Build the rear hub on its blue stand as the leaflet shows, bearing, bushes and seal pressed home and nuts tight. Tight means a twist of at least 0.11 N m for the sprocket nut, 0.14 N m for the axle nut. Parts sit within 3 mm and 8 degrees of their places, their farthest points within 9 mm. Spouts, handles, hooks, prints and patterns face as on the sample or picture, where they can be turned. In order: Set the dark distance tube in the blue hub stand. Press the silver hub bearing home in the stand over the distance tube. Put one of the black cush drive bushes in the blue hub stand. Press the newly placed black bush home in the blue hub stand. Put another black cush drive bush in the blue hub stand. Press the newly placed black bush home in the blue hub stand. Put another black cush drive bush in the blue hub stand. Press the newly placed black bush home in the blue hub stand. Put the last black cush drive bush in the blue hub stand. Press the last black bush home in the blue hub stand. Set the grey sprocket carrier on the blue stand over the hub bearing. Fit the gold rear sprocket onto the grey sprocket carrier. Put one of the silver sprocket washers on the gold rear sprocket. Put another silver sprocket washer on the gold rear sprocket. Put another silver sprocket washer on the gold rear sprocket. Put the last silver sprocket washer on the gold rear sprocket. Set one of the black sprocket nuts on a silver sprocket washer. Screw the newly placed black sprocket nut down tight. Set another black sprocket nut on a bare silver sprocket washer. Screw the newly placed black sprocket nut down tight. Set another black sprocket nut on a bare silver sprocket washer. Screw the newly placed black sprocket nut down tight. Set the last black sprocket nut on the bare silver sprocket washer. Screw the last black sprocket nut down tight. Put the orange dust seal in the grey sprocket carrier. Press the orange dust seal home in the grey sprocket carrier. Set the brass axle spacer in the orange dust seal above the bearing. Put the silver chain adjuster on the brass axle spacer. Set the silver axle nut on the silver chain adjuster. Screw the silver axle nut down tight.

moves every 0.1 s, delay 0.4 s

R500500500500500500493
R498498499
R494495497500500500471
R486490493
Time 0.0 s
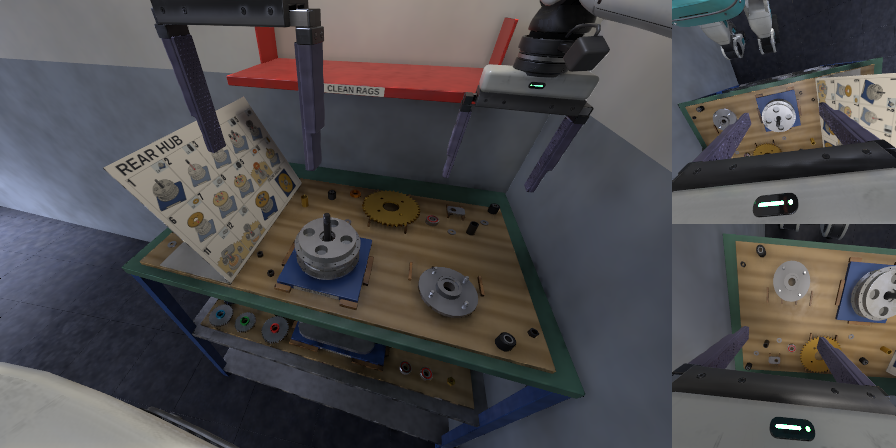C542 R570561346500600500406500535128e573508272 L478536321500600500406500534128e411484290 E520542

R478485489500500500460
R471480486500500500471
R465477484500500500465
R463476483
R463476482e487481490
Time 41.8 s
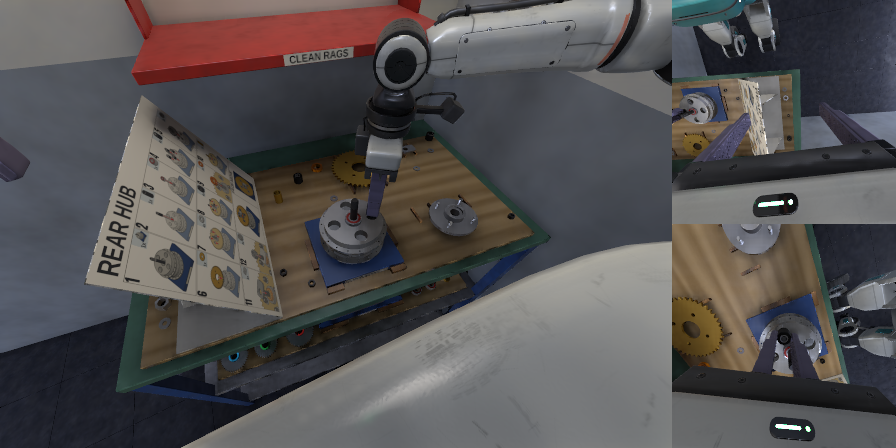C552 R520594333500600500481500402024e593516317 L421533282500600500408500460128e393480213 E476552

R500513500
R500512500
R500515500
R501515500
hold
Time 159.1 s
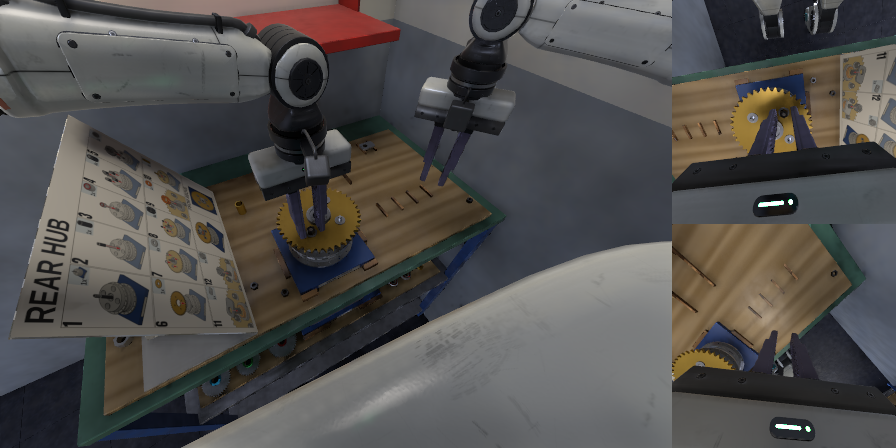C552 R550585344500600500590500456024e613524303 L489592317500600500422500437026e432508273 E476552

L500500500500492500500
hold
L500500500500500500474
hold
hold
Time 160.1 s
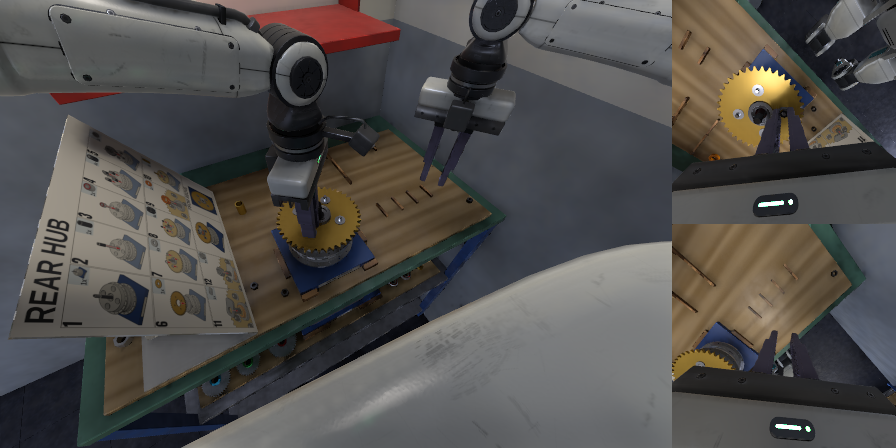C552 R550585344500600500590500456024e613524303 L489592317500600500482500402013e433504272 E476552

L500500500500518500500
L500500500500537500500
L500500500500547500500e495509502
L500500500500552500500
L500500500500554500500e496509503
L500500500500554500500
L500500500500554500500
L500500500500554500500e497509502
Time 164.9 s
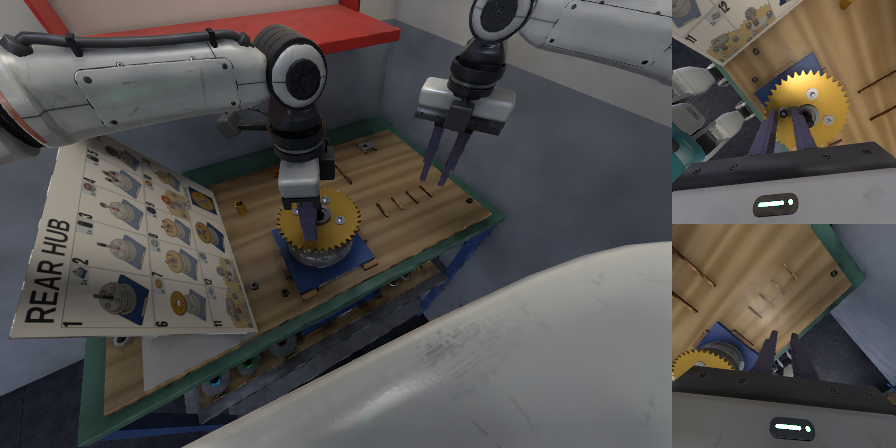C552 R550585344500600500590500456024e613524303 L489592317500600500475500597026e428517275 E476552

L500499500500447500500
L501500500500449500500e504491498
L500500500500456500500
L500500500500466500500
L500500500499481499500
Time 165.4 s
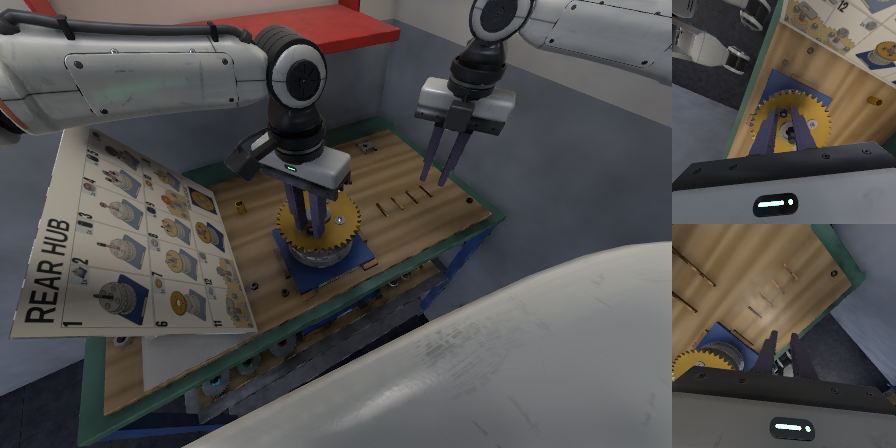C552 R550585344500600500590500456024e613524303 L489592317500600500404500528026e429513274 E476552

hold
L500500500500499500500
L500500500500500500474
hold
hold
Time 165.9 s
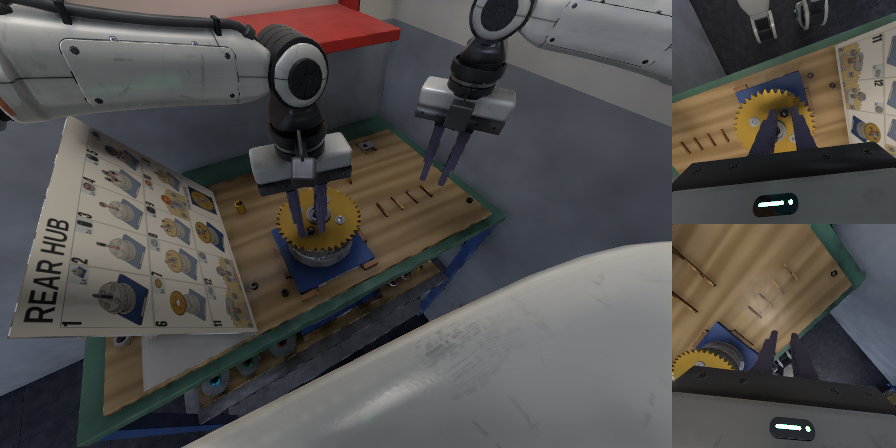C552 R550585344500600500590500456024e613524303 L489592318500600500406500467026e430511273 E476552

hold
hold
hold
hold
hold
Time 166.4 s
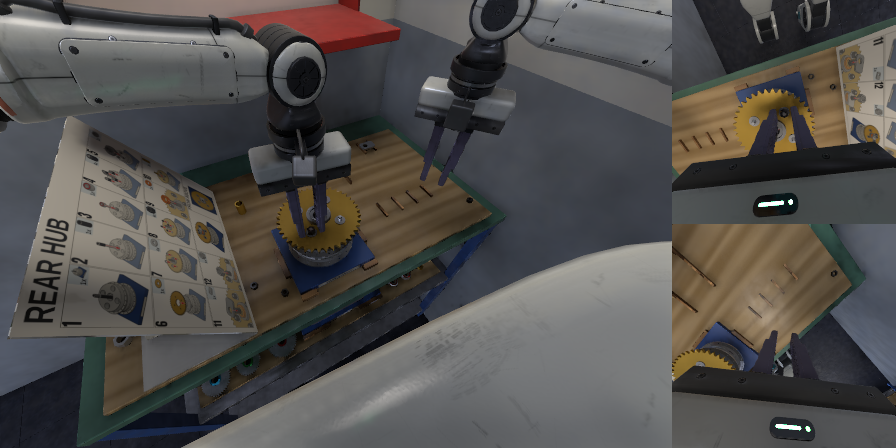C552 R550585344500600500590500456024e613524303 L489592317500600499406500467016e430511273 E476552

L500500500501518500500e499500500
L500500500501536500500
L500500500500546500500
L500500500500551500500e499507502
L500500500500554500500
L500500500500554500500
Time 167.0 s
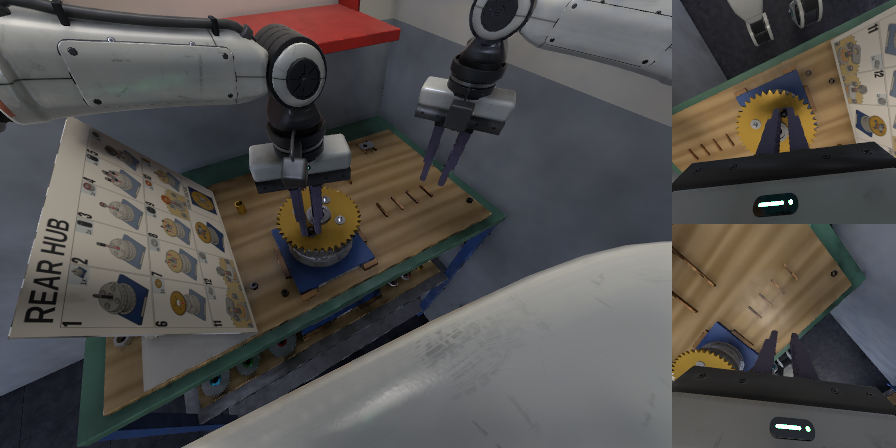C552 R550585344500600500590500456024e613524303 L489592318501600500400501494013e429512274 E476552

L500500500500554500500e498506501
L500500500500554500500
L500500500501554500500
L500500500501554500500e498507501
L500500500500554500500
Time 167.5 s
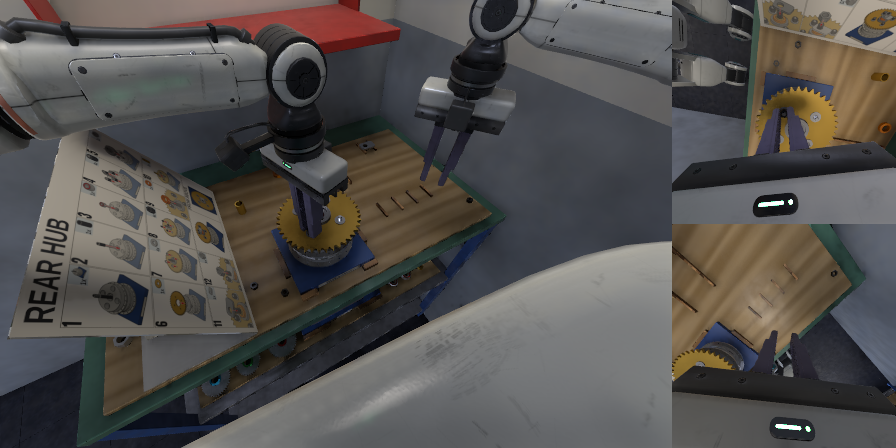C552 R550585344500600500590500456024e613524303 L489592317500600499434501575013e428516274 E476552

L500500500500554500500e499503500
L500500500500554500500
L500500500500554500500
L500500500500549500500
L500500500500540499500e498503500
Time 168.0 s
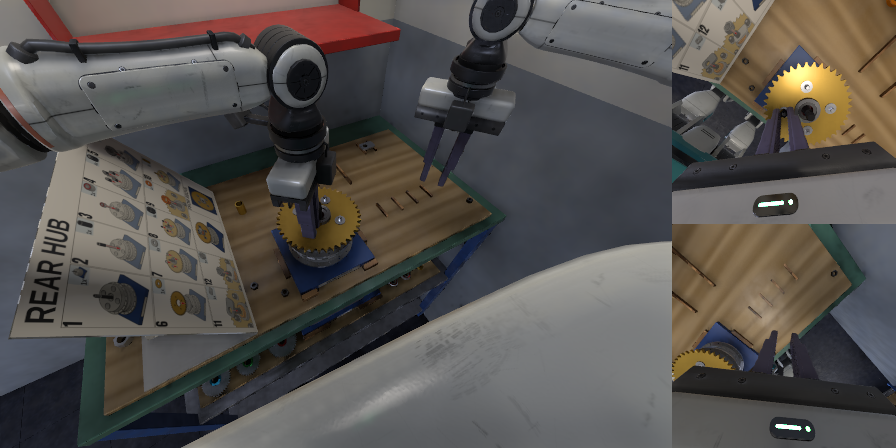C552 R550585344500600500590500456024e613524303 L489592317500600500531500595013e428520275 E476552

L500500500500524499500
hold
hold
hold
L500500500500501500510
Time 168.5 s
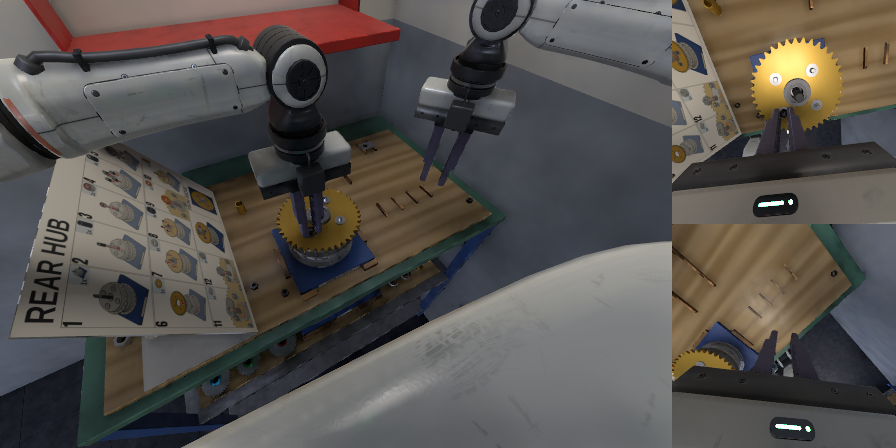C552 R550585344500600500590500456024e613524303 L489592317500600499593500536013e427523276 E476552

L500500500500501500508
hold
hold
hold
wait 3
R500494500 L500494500
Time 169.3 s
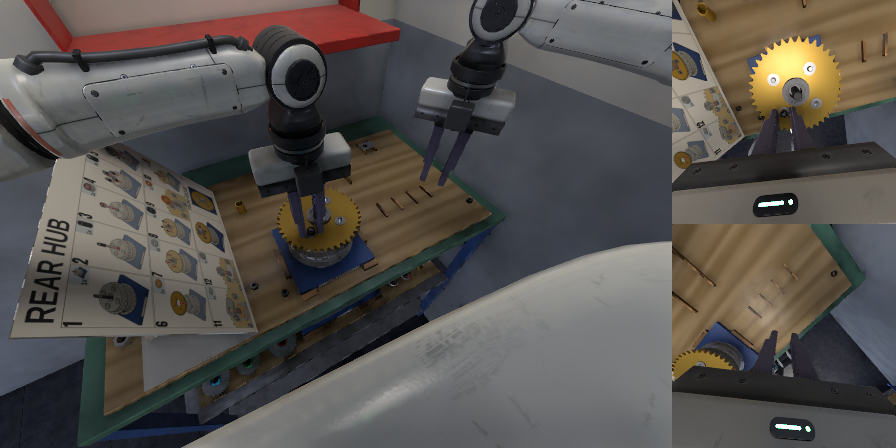C552 R550585344500600500590500456024e613524303 L489592317500600499594500534021e427523276 E476552

R502487501 L500486500
R511481506502499499500 L499474499500499500500
R521480511503498499500 L495465497500497500500
R531492516505498498500 L485463491500490500500e486478490
R538509520506498497500 L473467484499482500500e474479485
R536524519507497497500 L465472479498477499500e465484481
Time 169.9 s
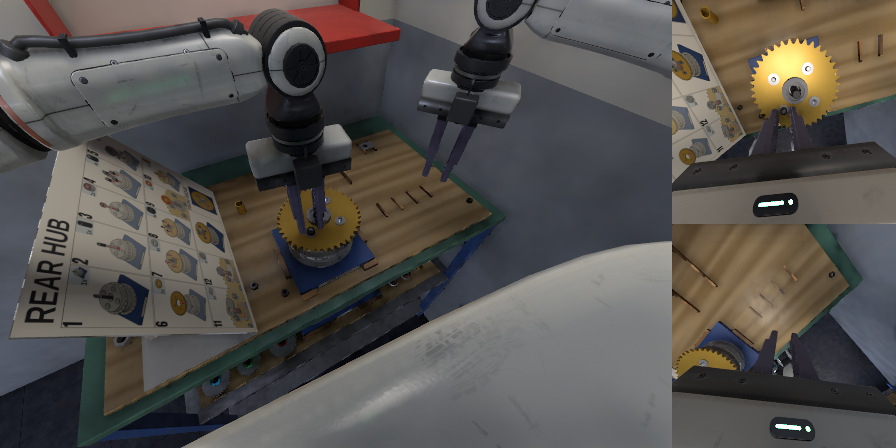C552 R553580345501600501590500457024e614523303 L489586317500600500594500534021e427520275 E476552

R531534517507497497500 L462475477498475499506e462486477
R529538515507497497500 L460477475497474499500e463488474
R529538515507497497500 L460477475497474499500e463490471
R529538515507497497500 L460477476498474499500e465491469
R528537515507497497500 L460477476498474498500e467491466
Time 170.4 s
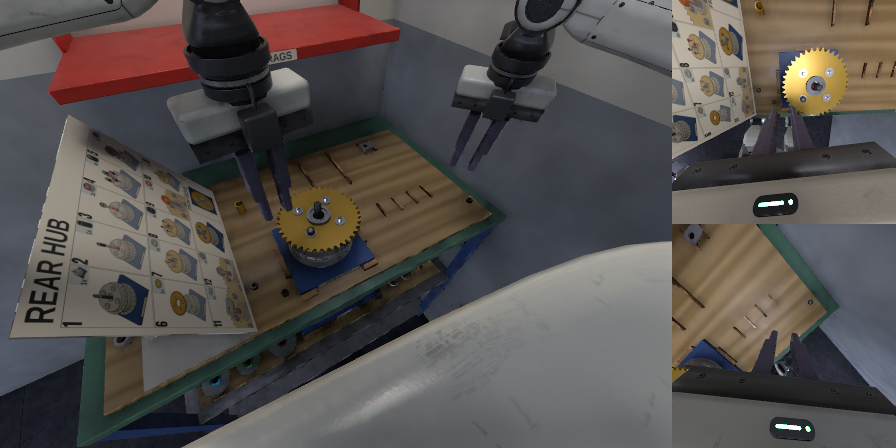C552 R571587355505599512592500461024e621529295 L474568308502600499577499564021e412510266 E476552

R527536514507497498500 L460477475498474498500e470492464
R524533513506497498500 L460477475498474499500e473493462
R518529509505498498500 L460477475498474499500
R511525505 L459478475499475498500
R504518502 L458482475499478498500
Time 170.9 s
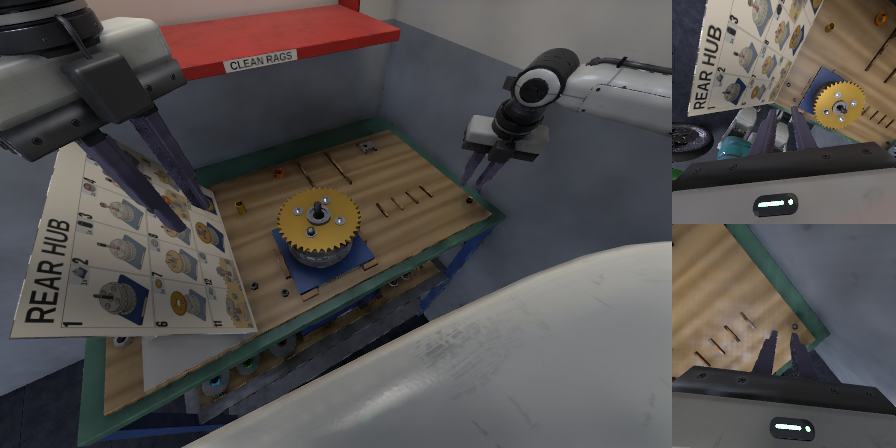C552 R587608363509597525594500467024e626535287 L452555295507600498536499593027e392505247 E476552

R501511501501500500500 L457488474499482499500e481504459
L456494473499487500500
L456500472499492500509
L456506473500496500500
L457512474
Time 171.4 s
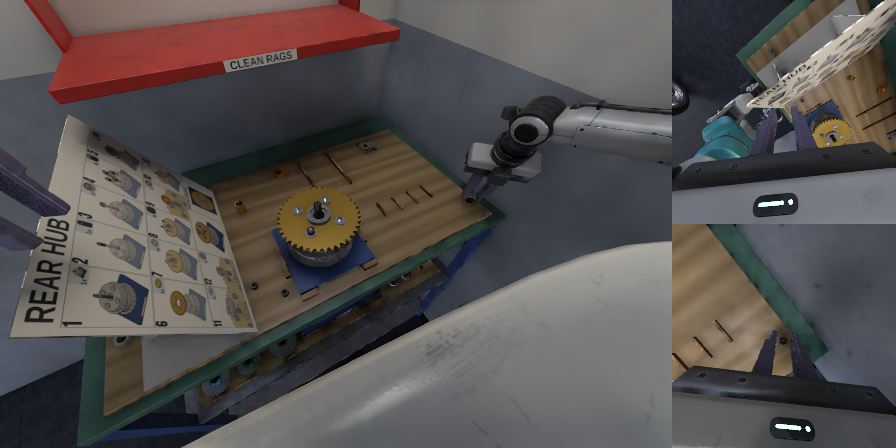C552 R592620366510595529595500469024e627536286 L429544281511599501493500600027e379505224 E476552

R500500500 L460521479499500501500
L465531486
L474539495e497517478
L482541502
L488535506
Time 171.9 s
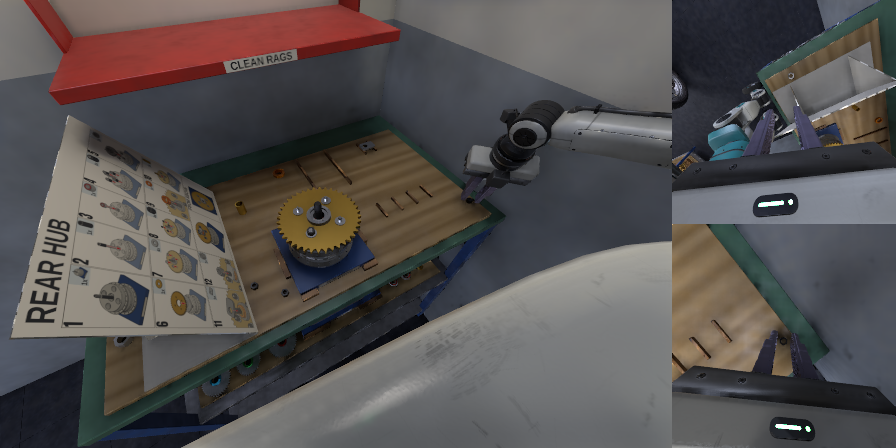C552 R592620366510595529595500469024e627536286 L405549267511599502484500599036e372517203 E476552

L492528505
L496519503
L498511502
hold
L500501501
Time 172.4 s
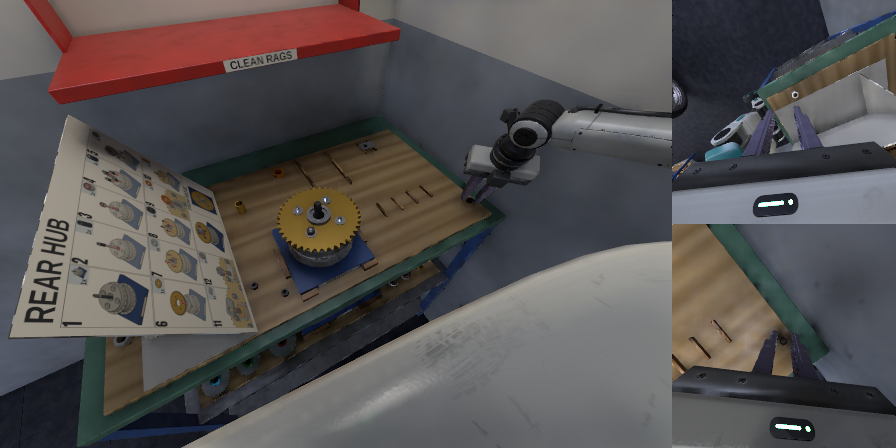C552 R592620366510595529595500469024e627536286 L395569267511599501485501599036e371524196 E476552

L500500500
hold
hold
R500500500500500500476
hold
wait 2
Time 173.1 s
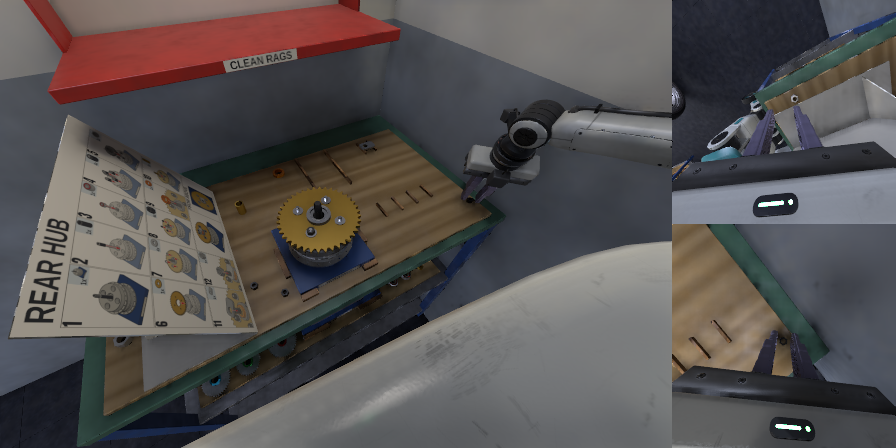C552 R592620366510595529595500469024e627536286 L394572267510599501485500599036e371525196 E476552

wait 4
R498494500500499500500
R494487499500498500500
R482482495500493500500
R469480491500487500500
R460477489500483500500
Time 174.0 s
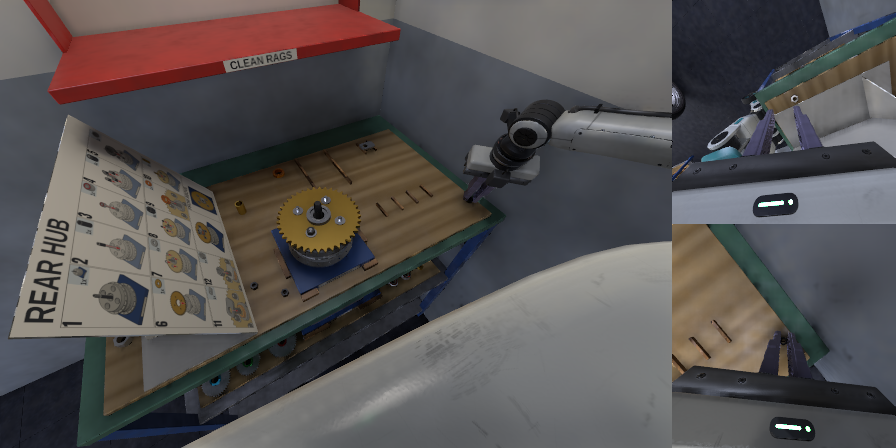C552 R592620366510595529595500469013e627536286 L394572267510599501485500599036e370525196 E476552

R455476488499481500500
R454477487499480500500
R454477487500480500500
R454477488500481501500
R453477488499481501500e487488517
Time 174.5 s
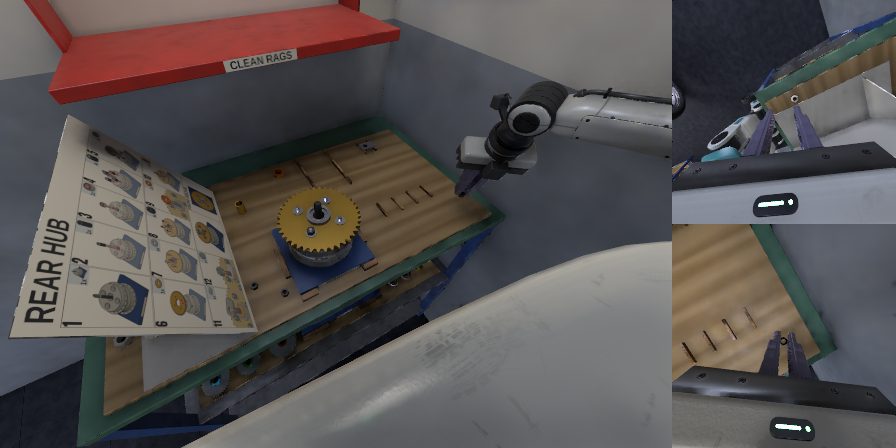C552 R577609362503595531600500490013e626535287 L394572267510599501485500599036e370525196 E476552

R453477487499480500500e486485519
R454476487500480500500
R454477487500481501500
R453478488500481501500
R452481487500480500500
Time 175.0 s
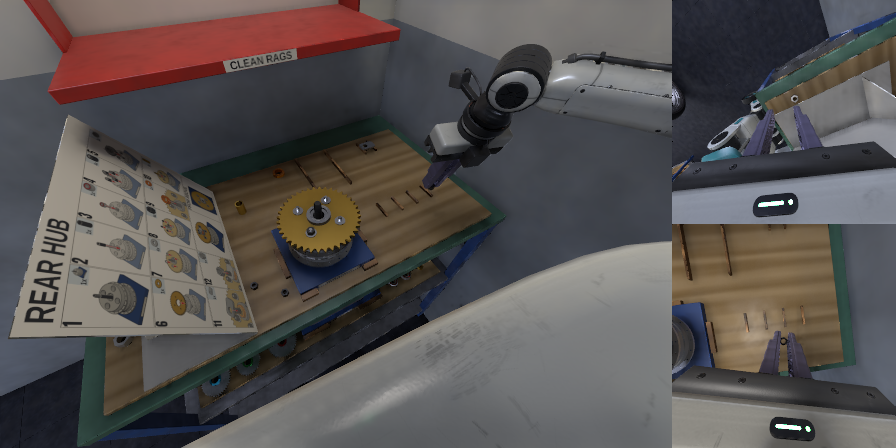C552 R551595355491595530596500528013e620529296 L394572267510599501485500599036e370525196 E476552

R451485487500480500500
R449490487500480501500e470485521
R449494486499480501500e468486520
R451497486500481501500e466490519
R455501488500483501500e468496517
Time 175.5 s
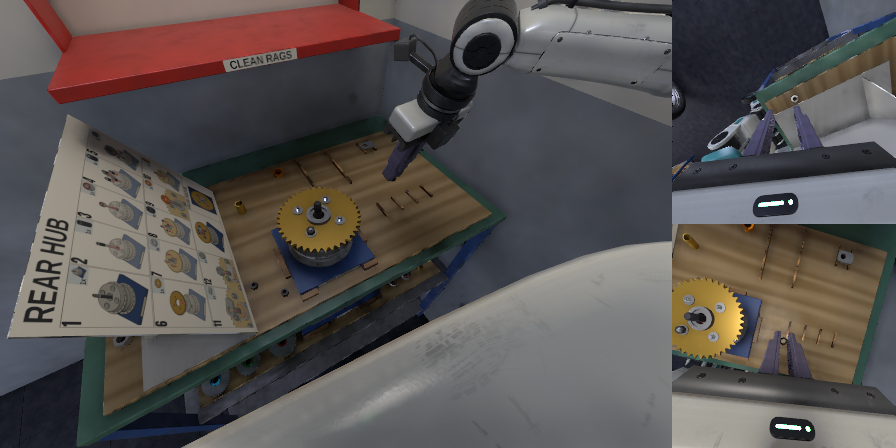C552 R525583347482595525578499562013e607522309 L394572267510599501485500599036e371525196 E476552

R466508491500487501500e476499512
R479515494500492501500
R490514497500496501500
R497511499
R500506500500500500500
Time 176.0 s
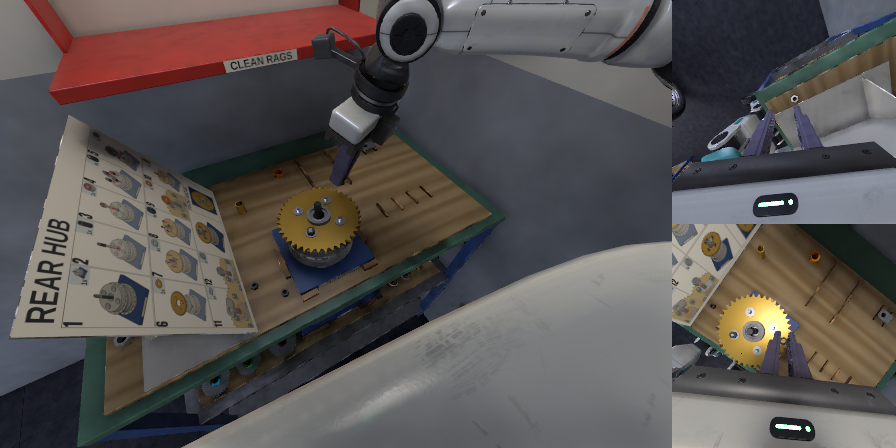C552 R498582340474595516552500585013e589517319 L394572267510599501485500599036e371525196 E476552

hold
hold
hold
hold
R500502500
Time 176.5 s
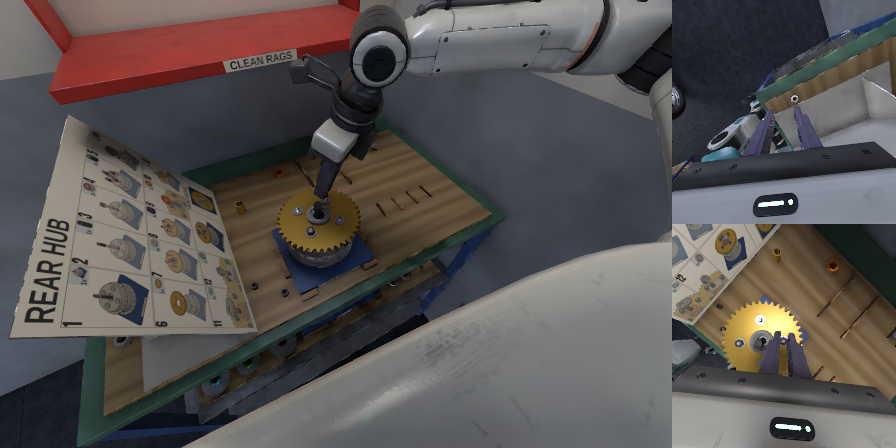C552 R494588339472595514547500588013e587519320 L394572267510599501485500599036e370525196 E476552

R500505500
R501507500
R501506500
R500504500
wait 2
R500501500500500500513
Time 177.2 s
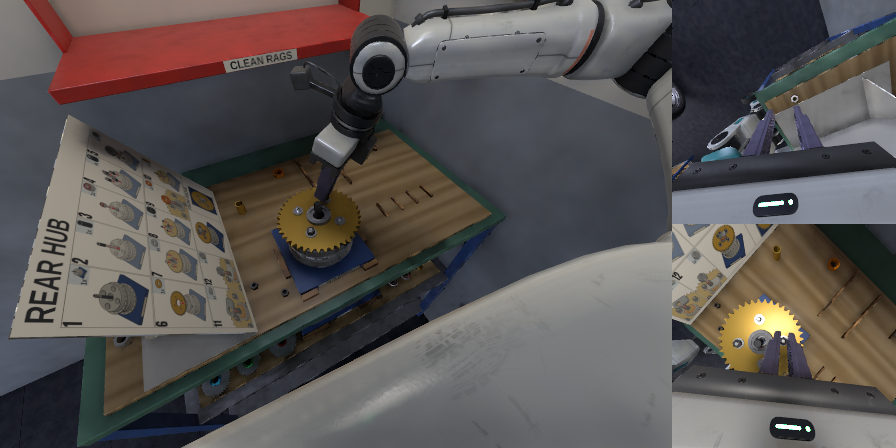C552 R494590339472595515547500588013e587520320 L394572267510599501485500599036e370525196 E476552

hold
hold
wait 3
R500500500499500497500
R501500500497500493500
R502500500494500489500
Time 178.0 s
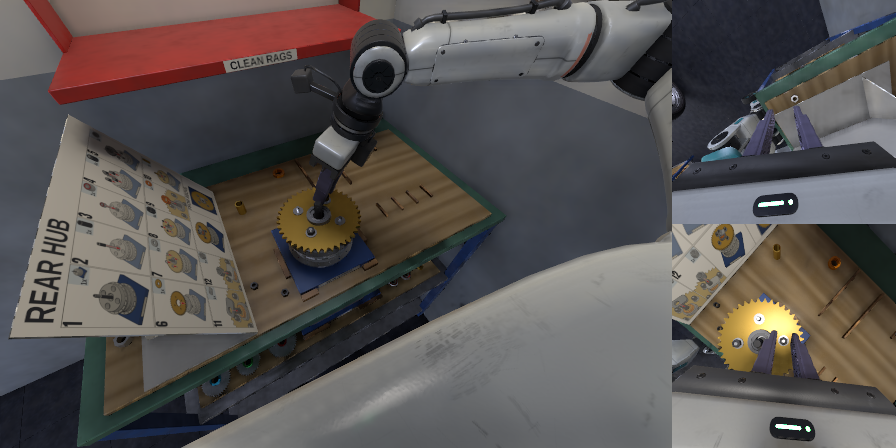C552 R494591339473595514547500588026e587520320 L394572267510599501485500599036e371525196 E476552

R503500499492500485500
R502500498492500485500
R501501498494500489500
R502501499497500493474
R502500500499500497500
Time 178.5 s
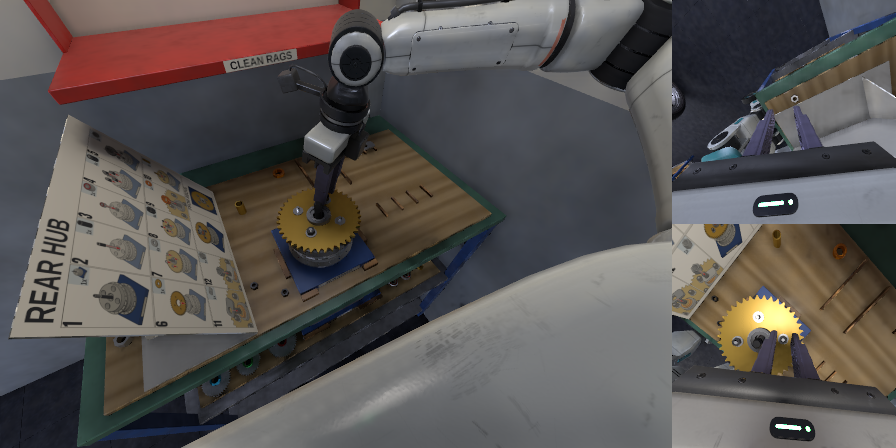C552 R495591339488599506547500588026e577518323 L394572267510599501485500599036e370525196 E476552

hold
hold
hold
hold
hold
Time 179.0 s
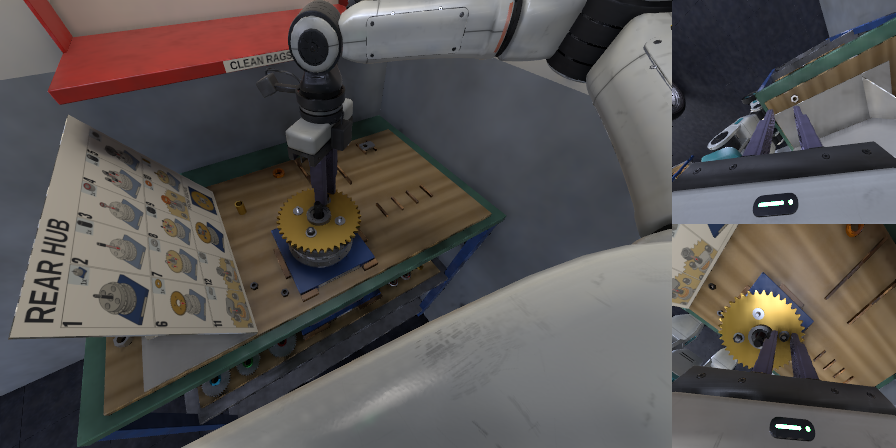C552 R496591338500600500547500588013e569517324 L394572267510599501485500599036e371525196 E476552

hold
R500500501500513500500e499496499
R500500501500528500500
R500500501500540500500
R500500500500548500500e499494499
R500500500500551500500
R500500501500552500500e498493498
R500500501500553500500
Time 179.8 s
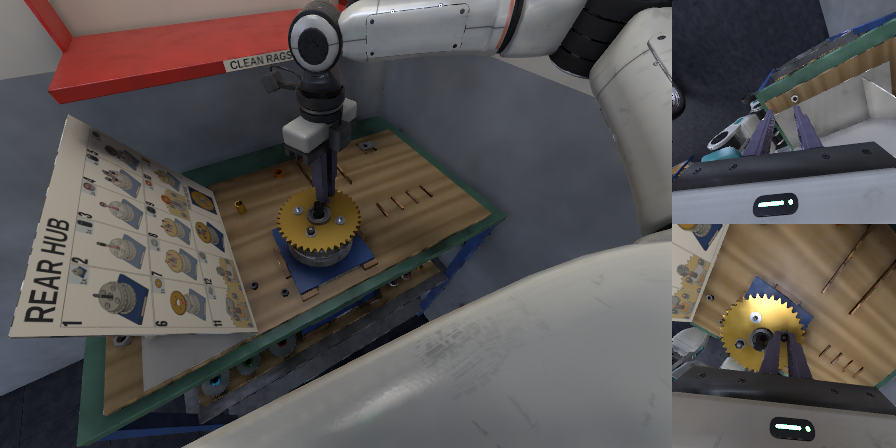C552 R496591339500600500570500571013e569515324 L394572267510599501485500599036e371525196 E476552

R500500501500553500500e498493498
R500500501500552500500
R500500500500552500500e497492498
R500500500500552499500
R500500500500552499500
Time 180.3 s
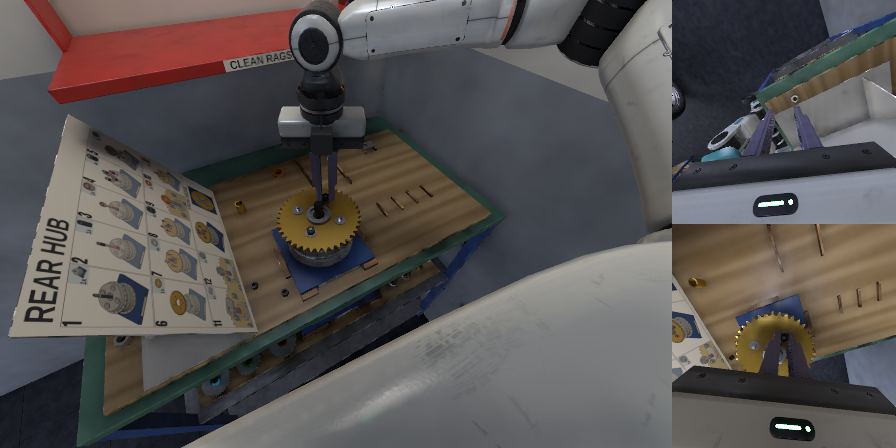C552 R496591339500600500598500480013e569512323 L394572267510599501485500599036e371525196 E476552

R500500500500552500500e497493498
R500500500500552500500
R500500500500552500500e496490497
R500500500500552500500
R500500500500552500500e496490496
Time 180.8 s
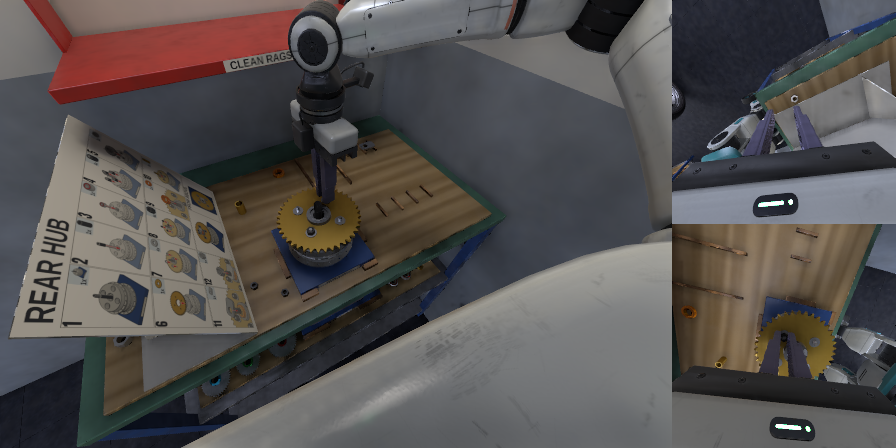C552 R496591338500600500536500407013e568508322 L394572267510599501485500599036e371525196 E476552

R500500500500552500500
R500500500500552500500e495491496
R500500500500552500500
R500500500500553500500e499498499
R500500500500553500500
